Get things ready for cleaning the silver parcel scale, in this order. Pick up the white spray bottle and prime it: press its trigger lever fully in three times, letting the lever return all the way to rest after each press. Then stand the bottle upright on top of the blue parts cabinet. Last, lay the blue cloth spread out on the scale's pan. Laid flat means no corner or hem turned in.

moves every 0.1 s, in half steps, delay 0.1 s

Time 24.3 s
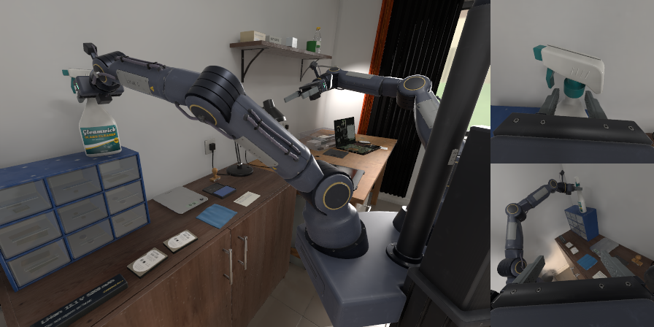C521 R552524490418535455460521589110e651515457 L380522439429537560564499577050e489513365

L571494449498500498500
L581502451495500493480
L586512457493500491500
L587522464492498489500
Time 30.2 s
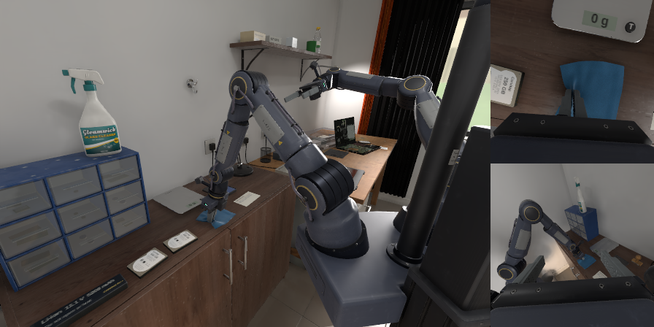C521 R552524490418535455460521589110e651515457 L468641446477596515553500585004e505511421

L503472505
L504446511500502500500
L501426520500504500490
L490414535500504500500
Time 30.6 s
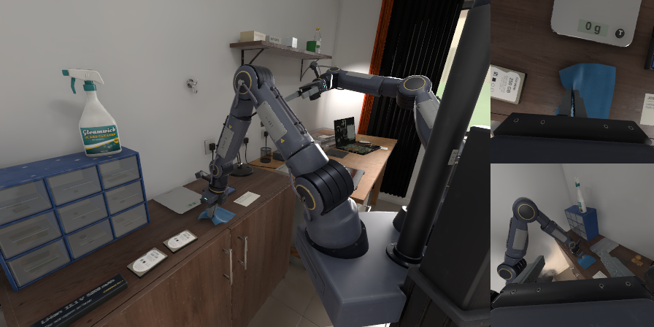C521 R552524490418535455460521589110e651515457 L469634448477596515554500584004e509508419

L476414549500504500500
L466418561
L461428566500504500500
L459442576
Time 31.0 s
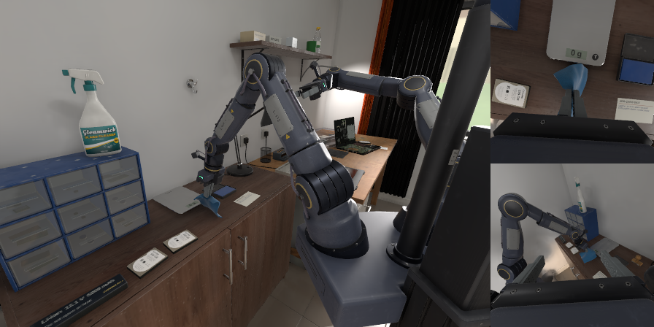C521 R552524490418535455460521589110e651515457 L462615460478596515556500583004e516501416

L460458585500504502500
L460476593500504502500
L459488599502504500500
L457494602502504500500
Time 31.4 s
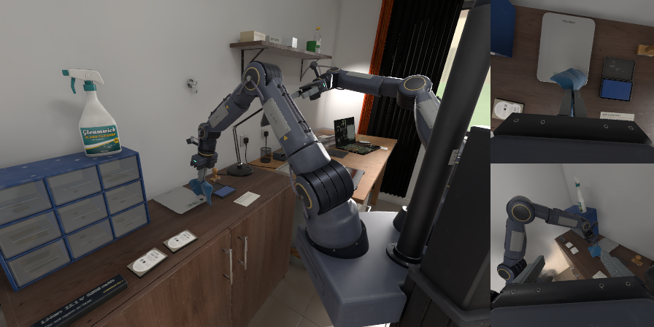C521 R552524490418535455460521589110e651515457 L454609477478596515558500582003e515506422

L457494600502504500500
L459492599502504502500
L458494592502504502500
L461506566502504500500
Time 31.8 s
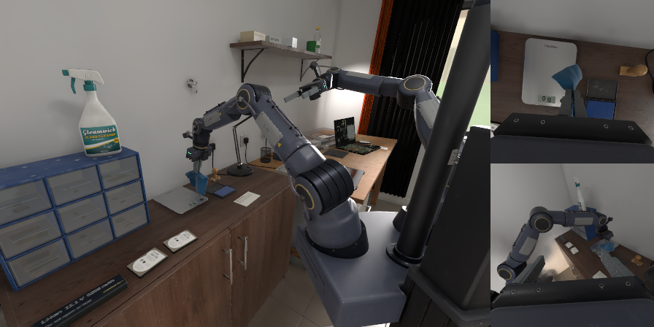C521 R552524490418535455460521589110e651515457 L446609498478596516560500580004e510521434

L458520536
L457536493
L458546463502502502500
L459550444
